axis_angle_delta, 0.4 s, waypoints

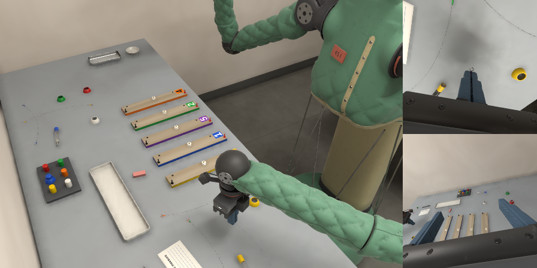R 494 -539 1250, 92 18 -35, 16 -98 -10, 110. L 744 182 876, -2 5 -100, -95 -31 0, 1. Base. Camera 1143 674 1765, -39 -64 -67, -85 52 -1

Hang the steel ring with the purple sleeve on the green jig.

right position: 0.0 0.0 0.0; rotation: -1.00 0.04 0.02 0.1
left position: 0.1 -2.1 5.5; rotation: 0.00 -0.07 1.00 2.7; gripper: 0.0
base: 0.0 0.0 0.0
